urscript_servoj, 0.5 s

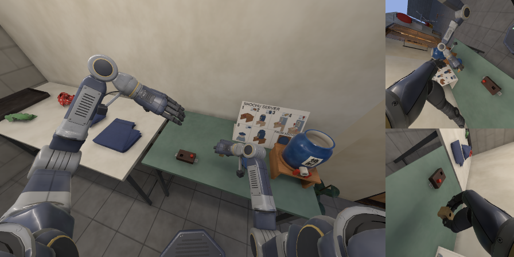R joints 29 11 -22 95 35 -70 -87, 524 -189 157, 47 -17 -86, 35 94 1, 20, tips 16 27 124, 23 63 125, 5 63 125, -10 42 56, -22 42 51. L joints 33 74 -47 84 97 -96 -79, 509 96 447, 41 -19 -89, 47 88 3, 96, tips 15 32 111, 21 -125 112, 4 -126 112, -12 -126 109, -29 -120 89. Torso joints 724. Base. Camera 114 -3 786, 69 -3 -72, -4 -100 0
servoj([0.5008, 0.1987, -0.3846, 1.6514, 0.6192, -1.2169, -1.5187]) # right
rq_move(201) # right
set_thumb([0.016, 0.027, 0.124]) # right
set_index([0.023, 0.063, 0.125]) # right
set_middle([0.005, 0.063, 0.125]) # right
set_ring([-0.010, 0.042, 0.056]) # right
set_little([-0.022, 0.042, 0.051]) # right
servoj([0.5796, 1.2989, -0.8290, 1.4721, 1.6855, -1.6819, -1.3733]) # left
rq_move(0) # left
set_thumb([0.015, 0.032, 0.111]) # left
set_index([0.021, -0.125, 0.112]) # left
set_middle([0.004, -0.126, 0.112]) # left
set_ring([-0.012, -0.126, 0.109]) # left
set_little([-0.029, -0.120, 0.089]) # left
set_torso([0.724])
set_base([0.000, 0.000, 0.0000])

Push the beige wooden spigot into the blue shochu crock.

servoj([0.7528, 0.1972, -0.2085, 1.6702, 0.7708, -1.4911, -1.8415]) # right
rq_move(240) # right
set_thumb([0.018, 0.052, 0.116]) # right
set_index([0.022, 0.050, 0.121]) # right
set_middle([0.005, 0.050, 0.119]) # right
set_ring([-0.010, 0.041, 0.057]) # right
set_little([-0.021, 0.041, 0.051]) # right
set_thumb([0.015, 0.031, 0.111]) # left
set_ring([-0.013, -0.126, 0.109]) # left
set_little([-0.029, -0.121, 0.088]) # left
